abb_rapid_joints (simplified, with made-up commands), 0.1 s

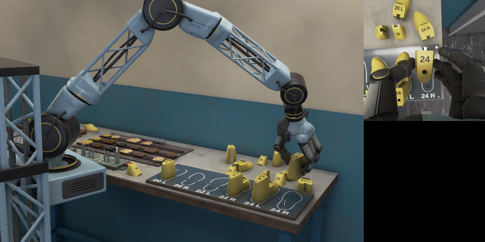R joints 45 36 7 89 18 44 29, 720 -442 135, 34 9 -93, 19 -98 -3, 31, tips 0 -28 175, 30 38 178, 0 26 180, -30 38 178. Torso joints 453. Base. Camera -521 -1236 594, 65 72 -23, 75 -66 3
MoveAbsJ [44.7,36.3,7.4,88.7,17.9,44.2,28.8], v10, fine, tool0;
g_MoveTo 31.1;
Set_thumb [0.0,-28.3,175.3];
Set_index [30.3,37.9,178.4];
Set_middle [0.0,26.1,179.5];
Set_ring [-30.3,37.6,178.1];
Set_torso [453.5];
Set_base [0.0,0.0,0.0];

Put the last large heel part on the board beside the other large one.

MoveAbsJ [51.2,34.5,9.4,92.9,18.8,45.0,18.9], v400, fine, tool0;
g_MoveTo 16.2;
Set_thumb [0.0,-16.6,171.6];
Set_index [30.3,37.7,178.4];
Set_middle [0.0,10.0,174.2];
Set_ring [-30.3,38.0,178.1];
